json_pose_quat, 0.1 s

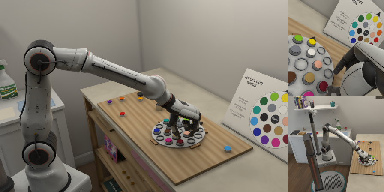R 515 -369 76, 0 0 -100, 78 -62 0, 21, tips 22 37 176, 22 97 178, 9 61 99, -14 58 87, -31 57 79. Base. Camera -442 -905 805, 71 55 -44, 58 -81 -7
{"arm": {"position": [0.515, -0.369, 0.076], "rotation": [0.001, -0.900, -0.436, 0.001], "gripper": 0.021, "thumb": [0.022, 0.037, 0.176], "index": [0.022, 0.097, 0.178], "middle": [0.009, 0.061, 0.099], "ring": [-0.014, 0.058, 0.087], "little": [-0.031, 0.057, 0.079]}, "base": [0.000, 0.000, 0.000]}

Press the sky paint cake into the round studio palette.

{"arm": {"position": [0.531, -0.415, 0.076], "rotation": [-0.003, -0.901, -0.435, 0.000], "gripper": 0.022, "thumb": [0.022, 0.036, 0.176], "index": [0.021, 0.097, 0.178], "middle": [0.009, 0.062, 0.103], "ring": [-0.014, 0.058, 0.090], "little": [-0.031, 0.057, 0.081]}}
